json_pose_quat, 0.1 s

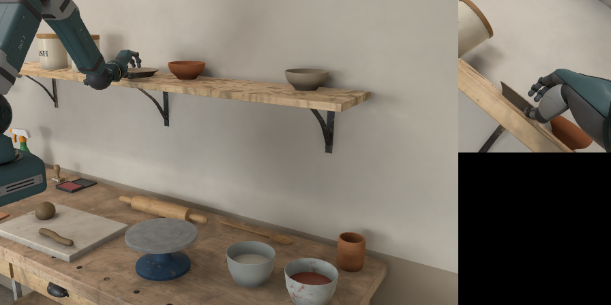R 719 184 1439, 84 21 -50, 48 12 87, 25, tips 14 27 124, 25 66 125, 4 66 125. Camera -507 -1027 1637, 80 53 -28, 55 -83 0
{"arm": {"position": [0.719, 0.184, 1.439], "rotation": [0.308, 0.531, 0.684, 0.395], "gripper": 0.025, "thumb": [0.014, 0.027, 0.124], "index": [0.025, 0.066, 0.125], "middle": [0.004, 0.066, 0.125]}}

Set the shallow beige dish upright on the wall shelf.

{"arm": {"position": [0.717, 0.183, 1.439], "gripper": 0.024, "index": [0.022, 0.066, 0.126]}}
